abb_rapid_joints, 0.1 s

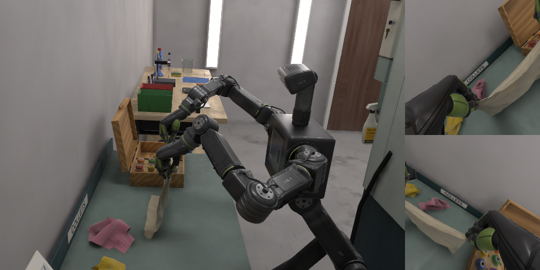R joints 119 41 -102 108 -99 60 -110, 515 -78 246, 4 24 -97, 99 13 7, 0, tips 16 45 124, 23 51 126, 6 45 124, -10 43 56, -22 42 51. L joints 88 49 -63 112 -114 88 -132, 513 181 236, 8 -1 -100, -98 16 -9, 0, tips 13 -40 125, 24 -46 124, 6 -49 126, -10 -43 56, -22 -42 51. Torso joints 397. Base. Camera 484 1286 792, -7 -93 -35, -100 5 7
T_ROB_R: MoveAbsJ [119.2,40.6,-101.9,107.9,-98.6,59.9,-109.9], vmax, fine, tool0;
T_ROB_R: g_MoveTo 0.0;
T_ROB_R: Set_thumb [15.8,44.8,124.2];
T_ROB_R: Set_index [23.4,50.6,125.8];
T_ROB_R: Set_middle [6.0,44.9,123.7];
T_ROB_R: Set_ring [-9.8,43.4,55.7];
T_ROB_R: Set_little [-22.2,42.1,50.9];
T_ROB_L: MoveAbsJ [88.3,48.9,-62.6,111.9,-114.3,87.9,-131.5], vmax, fine, tool0;
T_ROB_L: g_MoveTo 0.0;
T_ROB_L: Set_thumb [13.4,-40.2,124.7];
T_ROB_L: Set_index [24.1,-46.0,124.3];
T_ROB_L: Set_middle [6.4,-48.7,125.5];
T_ROB_L: Set_ring [-10.1,-42.6,55.8];
T_ROB_L: Set_little [-21.9,-41.8,50.9];
Set_torso [397.4];
Set_base [0.0,0.0,0.0];

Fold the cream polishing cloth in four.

T_ROB_R: MoveAbsJ [119.8,41.8,-103.8,113.3,-101.4,59.9,-105.4], vmax, fine, tool0;
T_ROB_R: Set_thumb [18.7,75.2,107.9];
T_ROB_R: Set_index [18.8,33.0,117.8];
T_ROB_R: Set_middle [3.9,32.6,115.7];
T_ROB_R: Set_ring [-9.9,42.9,55.8];
T_ROB_R: Set_little [-21.5,41.2,51.5];
T_ROB_L: MoveAbsJ [86.3,51.5,-62.8,117.6,-114.9,87.8,-128.4], vmax, fine, tool0;
T_ROB_L: Set_thumb [19.5,-74.7,107.0];
T_ROB_L: Set_index [18.0,-32.3,117.4];
T_ROB_L: Set_middle [4.0,-31.9,115.5];
T_ROB_L: Set_ring [-10.1,-42.4,55.9];
T_ROB_L: Set_little [-21.3,-41.0,51.2];
